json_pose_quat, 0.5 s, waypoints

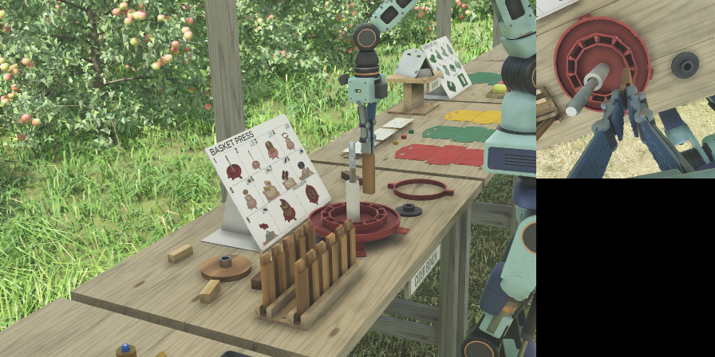R 383 224 1037, 0 1 -100, -9 -100 -1, 7. Base. Camera -280 1793 1509, 50 -81 -31, -86 -51 -6
{"arm": {"position": [0.383, 0.224, 1.037], "rotation": [0.005, -0.999, 0.046, 0.001], "gripper": 0.007}, "base": [0.000, 0.000, 0.000]}

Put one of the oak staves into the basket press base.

{"arm": {"position": [0.402, 0.211, 1.007], "rotation": [0.003, -1.000, -0.002, -0.004], "gripper": 0.000}}
